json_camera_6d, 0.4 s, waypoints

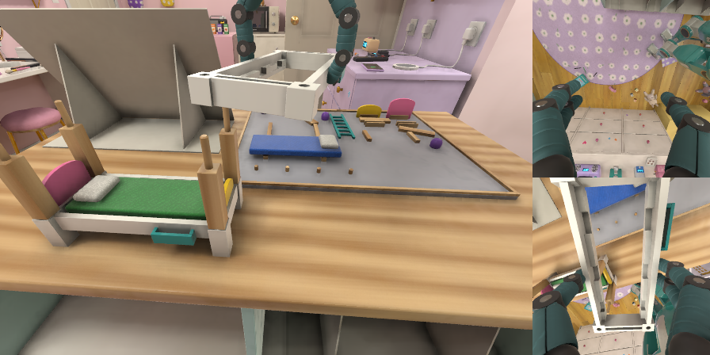R 29 -136 280, -2 82 57, 93 22 -29, 92, tips 0 -56 146, 12 53 147, -12 53 147. L -409 101 -213, 0 82 57, 100 4 -6, 112, tips 0 66 145, 12 -64 147, -12 -64 147. Base. Head -46 35. Camera 1057, 0 -82 -57
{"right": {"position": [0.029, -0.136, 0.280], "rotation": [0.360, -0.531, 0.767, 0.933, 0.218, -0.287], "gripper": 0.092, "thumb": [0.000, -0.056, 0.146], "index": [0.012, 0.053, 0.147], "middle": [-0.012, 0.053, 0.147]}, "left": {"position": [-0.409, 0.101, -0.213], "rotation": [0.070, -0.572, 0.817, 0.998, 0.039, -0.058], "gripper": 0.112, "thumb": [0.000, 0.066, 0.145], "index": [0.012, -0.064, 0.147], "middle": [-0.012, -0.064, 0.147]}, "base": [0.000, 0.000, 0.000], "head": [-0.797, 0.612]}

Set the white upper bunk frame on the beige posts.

{"right": {"position": [-0.054, -0.123, 0.258], "rotation": [0.791, -0.343, 0.506, 0.611, 0.468, -0.638], "gripper": 0.077, "thumb": [0.000, -0.026, 0.144], "index": [0.012, 0.028, 0.146], "middle": [-0.012, 0.029, 0.146]}, "left": {"position": [-0.409, 0.101, -0.213], "rotation": [0.070, -0.574, 0.816, 0.998, 0.040, -0.057], "gripper": 0.113, "thumb": [0.000, 0.066, 0.145], "index": [0.012, -0.065, 0.147], "middle": [-0.012, -0.065, 0.147]}, "base": [0.000, 0.000, 0.000], "head": [-0.797, 0.611]}
